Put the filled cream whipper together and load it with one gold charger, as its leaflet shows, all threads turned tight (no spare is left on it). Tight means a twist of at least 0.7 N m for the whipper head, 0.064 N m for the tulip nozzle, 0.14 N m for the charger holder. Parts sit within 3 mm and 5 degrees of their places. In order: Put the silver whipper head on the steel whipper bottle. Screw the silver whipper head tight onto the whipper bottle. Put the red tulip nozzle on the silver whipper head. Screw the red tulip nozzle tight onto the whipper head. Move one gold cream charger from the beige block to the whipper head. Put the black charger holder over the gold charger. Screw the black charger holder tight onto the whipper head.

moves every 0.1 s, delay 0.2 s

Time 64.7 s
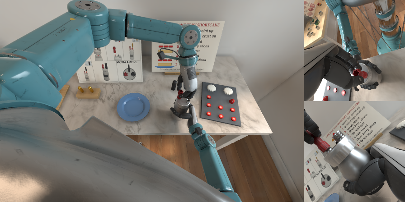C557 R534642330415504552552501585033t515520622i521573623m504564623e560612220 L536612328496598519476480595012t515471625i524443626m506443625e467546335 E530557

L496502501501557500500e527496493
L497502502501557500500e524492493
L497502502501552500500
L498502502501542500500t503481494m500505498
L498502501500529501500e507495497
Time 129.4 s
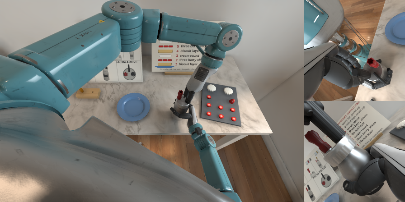C557 R534642330414504552552501586034t516520622i521574624m505564623e560612220 L545607324513598517555478580020t514471625i524436626m506436625e487544328 E530557

L500500500500479500500t500502500i500498500m500498500
L501500499500460500500t500502500i500498500m500497500e482501508
L501500499500450500500t500507500i500493500m500493500
L501500500500448500500t501506500m500494500e473498510
L501499500500448499500m500497500
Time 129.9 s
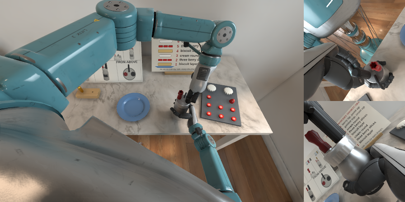C557 R533641330414503552552501586034t516520622i521574624m505564623e560612220 L545606324503597522510478597028t514475625i524432626m506431625e480544331 E530557

L501499500499449500500t501501499i500499499
L501499501499449500500e475493507
L501499502499448500500m501500500
L501500501499448500500e481486504
L501500501499448500500
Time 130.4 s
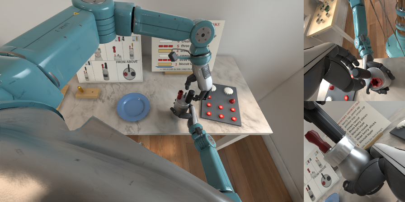C557 R533641330414503552552501586034t516520622i521574624m505564623e560613219 L545605324484597515426478564036t515478624i524428625m506428625e467541335 E530557

L500500501499449499500
L500499501499450499500
L500500501499450500500e501488499
L500500501499449500500
L500500501499448499500e511496498
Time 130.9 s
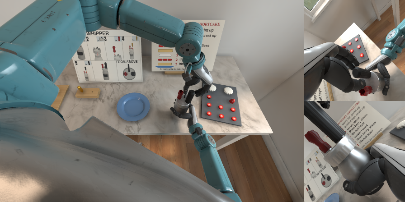C557 R534641330414503552552501586034t516520622i521574624m505564623e560612220 L545606324479598495405478478036t515478624i524428625m507428625e463534335 E530557

L499500501499448499500
L499500502499448500500e520499496
L499500501499448500500
L499500501500448500500
L498500500499450500500e524503493
